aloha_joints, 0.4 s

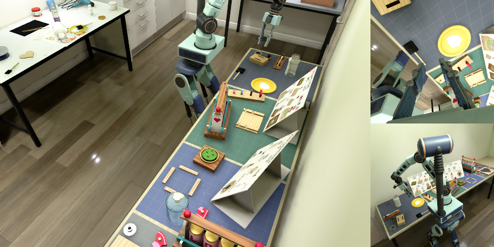R joints -51 24 -9 106 -7 65 151, 348 239 257, -7 -30 -95, 96 -26 1, 37. Torso joints 384. Base. Camera 719 -1496 1141, -35 63 -70, 87 49 1
[-0.889, 0.422, -0.160, 1.856, -0.116, 1.129, 2.638, 0.27, 0.384, 0.000, 0.000, 0.000]

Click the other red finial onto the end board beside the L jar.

[-0.888, 0.420, -0.160, 1.858, -0.116, 1.128, 2.637, 0.27, 0.384, 0.000, 0.048, 0.000]
